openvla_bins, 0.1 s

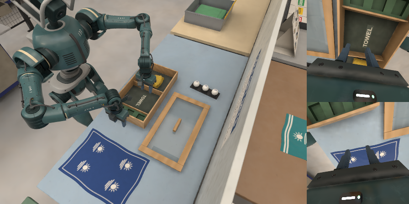R -177 107 1005, 1 61 79, 86 40 -31, 47. L -41 -76 1145, 1 61 79, -85 -40 33, 46. Base. Camera 1009, -2 -61 -80

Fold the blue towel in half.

128 128 128 128 128 128 108 128 128 128 128 128 128 106 128 116 128
